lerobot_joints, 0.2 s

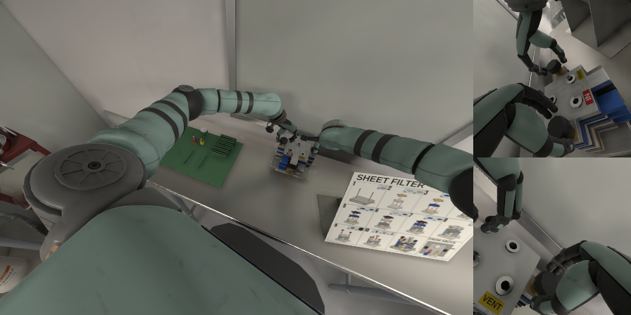R joints 86 20 -102 64 74 -56 95, 592 -12 157, 0 -1 -100, 100 5 0, 42, tips 13 12 104, 18 67 106, 4 67 105. L joints 67 41 -76 68 110 -47 -14, 572 117 158, 0 0 -100, -54 84 0, 42, tips 13 -12 105, 18 -67 105, 4 -67 105. Torso joints 440. Base. Head 33 54. Camera 58 41 674, 50 32 -81, 54 -84 0
{"right_j1.pos": 86.2, "right_j2.pos": 20.2, "right_j3.pos": -101.7, "right_j4.pos": 63.9, "right_j5.pos": 73.6, "right_j6.pos": -56.2, "right_j7.pos": 95.0, "right_grip.pos": 53, "right_thumb_x.pos": 12.8, "right_thumb_y.pos": 12.0, "right_thumb_z.pos": 104.5, "right_index_x.pos": 17.9, "right_index_y.pos": 66.7, "right_index_z.pos": 105.7, "right_middle_x.pos": 3.7, "right_middle_y.pos": 67.1, "right_middle_z.pos": 105.5, "left_j1.pos": 67.3, "left_j2.pos": 41.1, "left_j3.pos": -75.6, "left_j4.pos": 67.9, "left_j5.pos": 110.1, "left_j6.pos": -46.9, "left_j7.pos": -13.7, "left_grip.pos": 52, "left_thumb_x.pos": 12.6, "left_thumb_y.pos": -11.8, "left_thumb_z.pos": 104.7, "left_index_x.pos": 18.2, "left_index_y.pos": -66.5, "left_index_z.pos": 105.0, "left_middle_x.pos": 3.7, "left_middle_y.pos": -66.7, "left_middle_z.pos": 105.1, "t1.pos": 440.2, "forward.pos": 0.0, "left.pos": 0.0, "turn_left.pos": 0.0, "pan.pos": 32.6, "tilt.pos": 53.5}

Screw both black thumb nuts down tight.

{"right_j1.pos": 87.3, "right_j2.pos": 21.3, "right_j3.pos": -101.2, "right_j4.pos": 65.5, "right_j5.pos": 74.6, "right_j6.pos": -57.3, "right_j7.pos": 95.1, "right_grip.pos": 55, "right_thumb_x.pos": 12.7, "right_thumb_y.pos": 11.0, "right_thumb_z.pos": 104.5, "right_index_x.pos": 17.9, "right_index_y.pos": 67.7, "right_index_z.pos": 105.7, "right_middle_x.pos": 3.7, "right_middle_y.pos": 68.1, "right_middle_z.pos": 105.5, "left_j1.pos": 68.4, "left_j2.pos": 42.3, "left_j3.pos": -75.7, "left_j4.pos": 69.6, "left_j5.pos": 110.0, "left_j6.pos": -47.5, "left_j7.pos": -11.6, "left_grip.pos": 52, "left_thumb_x.pos": 12.4, "left_thumb_y.pos": -11.5, "left_thumb_z.pos": 104.3, "left_index_x.pos": 18.8, "left_index_y.pos": -66.7, "left_index_z.pos": 105.0, "left_middle_x.pos": 3.7, "left_middle_y.pos": -66.8, "left_middle_z.pos": 105.1, "t1.pos": 440.2, "forward.pos": 0.0, "left.pos": 0.0, "turn_left.pos": 0.0, "pan.pos": 32.5, "tilt.pos": 53.5}
